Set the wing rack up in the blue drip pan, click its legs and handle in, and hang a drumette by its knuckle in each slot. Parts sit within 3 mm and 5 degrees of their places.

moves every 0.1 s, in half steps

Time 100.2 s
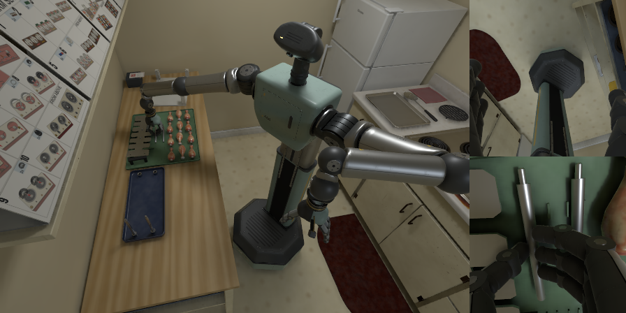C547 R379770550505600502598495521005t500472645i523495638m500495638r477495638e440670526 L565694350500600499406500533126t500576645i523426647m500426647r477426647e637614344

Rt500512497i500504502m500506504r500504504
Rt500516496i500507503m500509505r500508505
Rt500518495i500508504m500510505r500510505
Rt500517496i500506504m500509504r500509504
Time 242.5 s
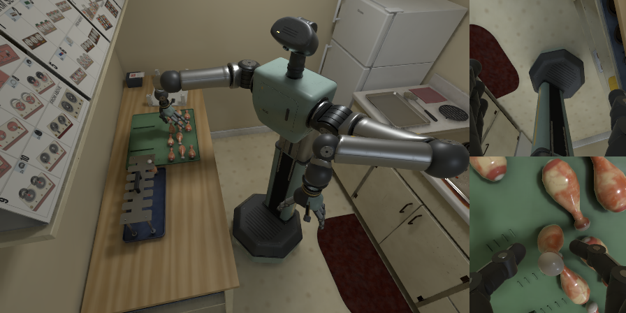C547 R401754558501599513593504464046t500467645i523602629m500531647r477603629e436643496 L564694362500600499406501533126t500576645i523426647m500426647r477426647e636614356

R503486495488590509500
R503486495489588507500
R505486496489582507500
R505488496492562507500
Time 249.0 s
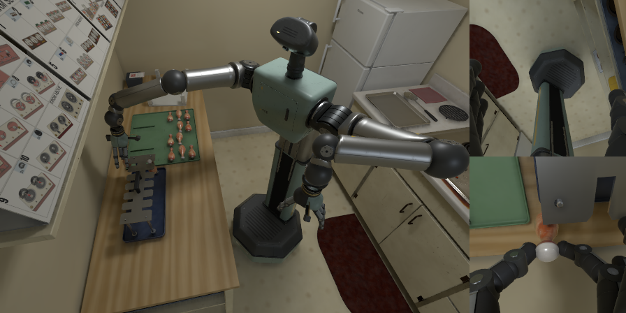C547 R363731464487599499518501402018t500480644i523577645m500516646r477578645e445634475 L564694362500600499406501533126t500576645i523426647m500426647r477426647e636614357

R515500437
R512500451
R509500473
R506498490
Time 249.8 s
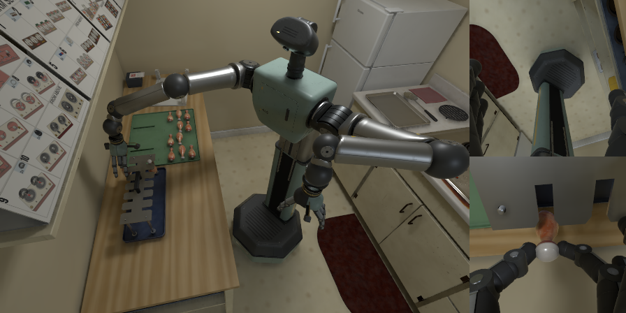C547 R365731453486599498518501402018t500480644i523577645m500516646r477578645e447635471 L564694362500600499406501533126t500576645i523426647m500426647r477426647e636614357

R503500502499502495500
R508500502499502490500
R517500507498504487500
R528500507497508485500
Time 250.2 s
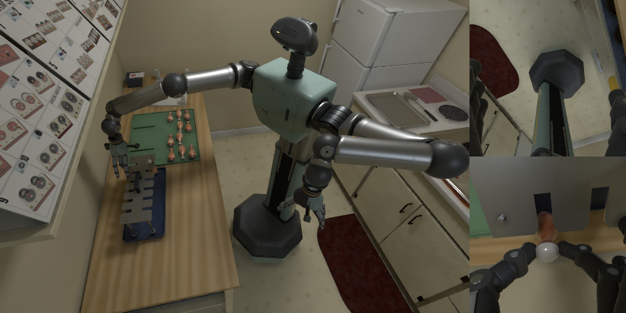C547 R367732453494600498516499401018t500480644i523577645m500516646r477578645e444637475 L564694362500600499406501533126t500576645i523426647m500426647r477426647e636614357

R534500508497512489500
R540500507499514495500
R536500505501512498500
R525502505500508500500
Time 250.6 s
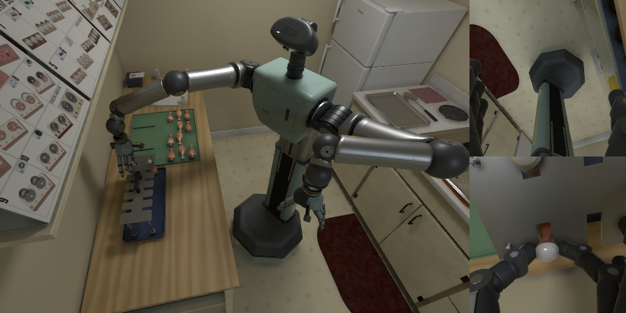C547 R374732454497600497507497400018t500480644i523577645m500516646r477578645e447632472 L564694362500600499406501533126t500576645i523426647m500426647r477426647e636614357

R513504505500504500500
R504500505500502500500
hold
hold
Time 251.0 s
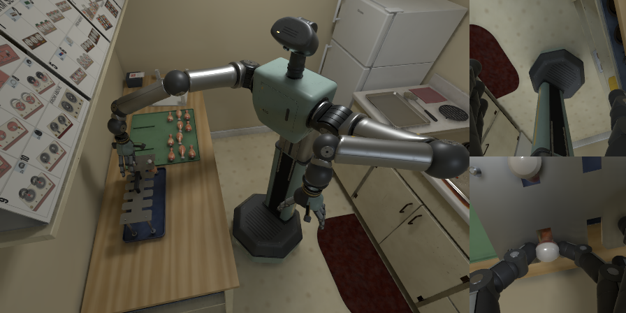C547 R375733454497600497505497400018t500481644i523577645m500517646r477578645e448631471 L564694362500600499406501533126t500576645i523426647m500426647r477426647e636614356

R502502504t500505498m500491497r500499500
Rt500502499m500497499r500499500
Rt500499500m500501500r500501500
Rr500501500
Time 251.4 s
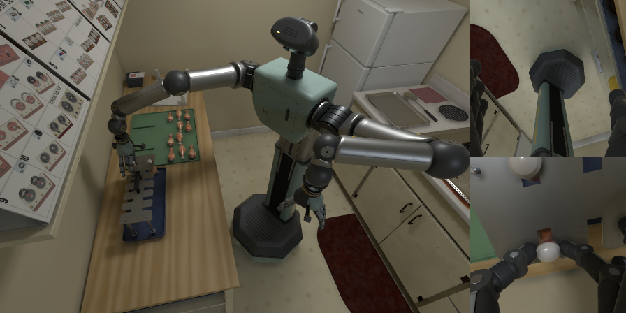C547 R375733454497600497505497400020t500481644i523577645m500519646r477578645e448631471 L564694362500600499406501533126t500576645i523426647m500426647r477426647e636614356

Rt500498501
Rm500500499
Rt500495501m500502500
Rt500492501i500508496m500505500r500508496
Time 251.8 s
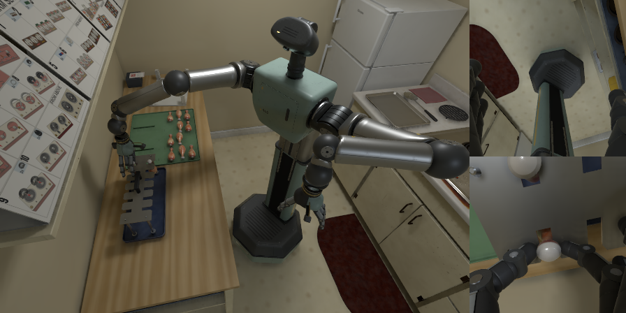C547 R375733454497600497505497400023t500480644i523577645m500521646r477579645e448631471 L564694362500600499406501533126t500576645i523426647m500426647r477426647e636614356

Rt500490501i500514492m500506500r500514492
Rt500490501i500514492m500504500r500516491
Rt500491501i500513491r500514490
Rt500492501i500510493r500511492
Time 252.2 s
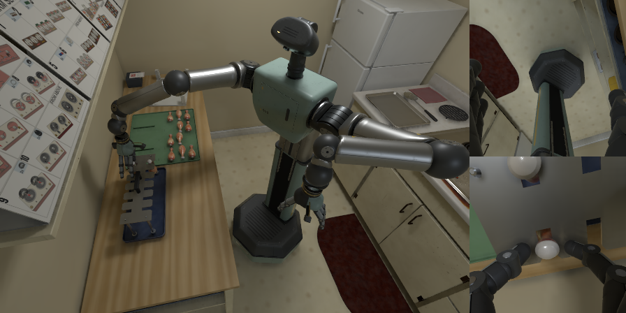C547 R375732454497600497505497400035t500472644i523593636m500525646r477597634e448631471 L564694362500600499406500533126t500576645i523426647m500426647r477426647e636614356

R501498503i500508495r500505496
R501484503i500505497
R503468506500498500500t500497501i500504496r500504496
R513456521498484499500t500503500
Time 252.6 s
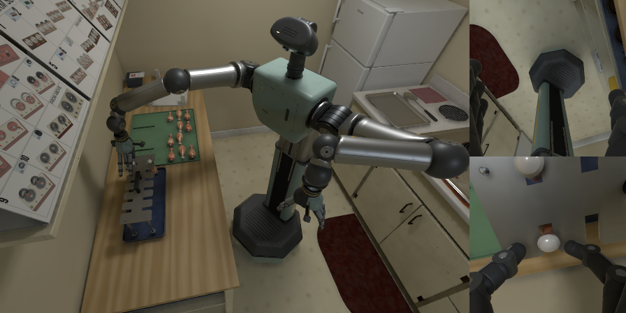C547 R376728455497600497507498400040t500467645i523599632m500525646r477600631e448629471 L564694362500600499406501533126t500576645i523426647m500426647r477426647e636614356

R527456541498466499500t500505500i500504497
R539472561498448499500t500505500i500502498
R545490574498436499500t500504500i500504496r500502498
R548498578498434499500i500502498
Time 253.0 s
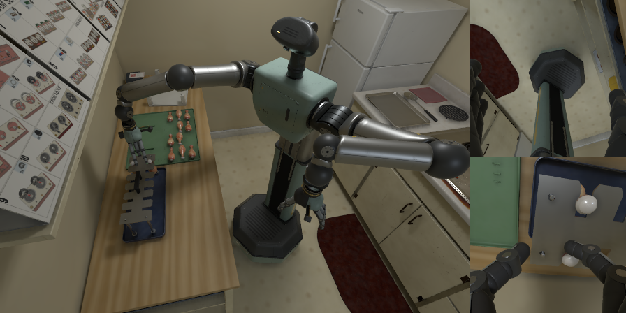C547 R384723469499600496546497411035t500472645i523602630m500525646r477598633e453623467 L564694362500600499406501533126t500576645i523426647m500426647r477426647e636614356

R547500580498432499500
R545500579501432498500r500503498
R547498580501432498500
R548498581500430500500r500504496e503504495
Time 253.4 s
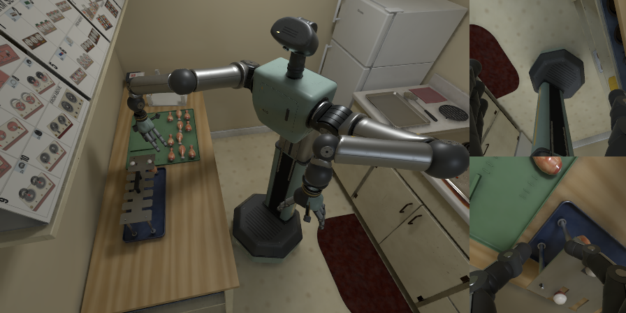C547 R394724485502600497584497446034t500473645i523603629m500525646r477600632e456625462 L564694362500600499406501533126t500576645i523426647m500426647r477426647e636614356

R548498578500432500500r500503497e500498500
R548498578501432498500e496494507
R549500579501430498500e494502506
R549506579501430498500r500501499e493502508
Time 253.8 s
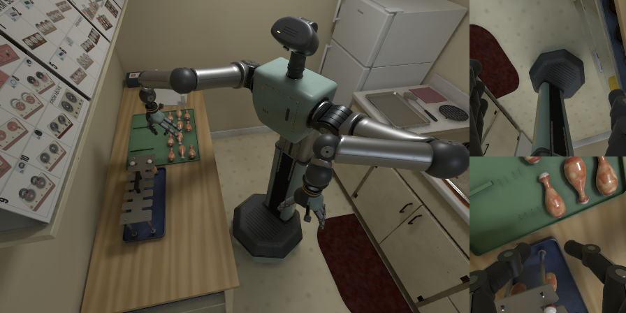C547 R404724502503600499600497494034t500473645i523603629m500525646r477602630e456624463 L564694362500600499406501533126t500576645i523426647m500426647r477426647e636614356

R545518574500436500500e490506510
R529554546500460500500e483532509
R513590521501484498500
R503608506
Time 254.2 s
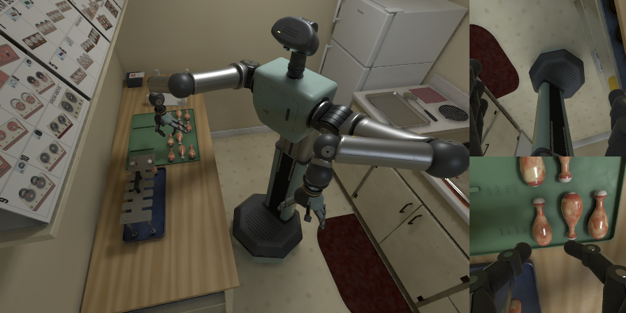C547 R409738511504600501598496519034t500473645i523603629m500525646r477603629e452630465 L564694362500600499406500533126t500576645i523426647m500426647r477426647e636614356

R501602503502500501500e486580504
R502578504e493562500
R503550502e496538500
R501520503e497516501
